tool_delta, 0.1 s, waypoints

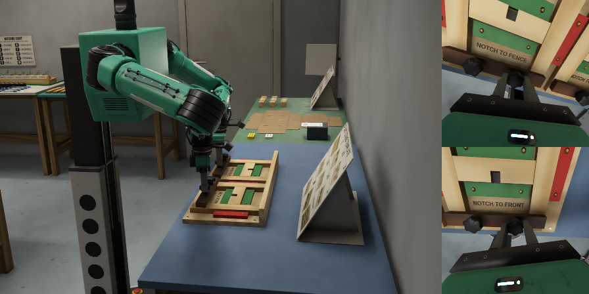R -77 599 1543, 1 100 0, 4 0 -100, 34. L -25 598 1814, 0 100 0, -5 0 -100, 34. Base. Camera 681, -1 29 96, 100 3 0

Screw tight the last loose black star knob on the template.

R500500500501500586489 L500501501500500586488 B499499500
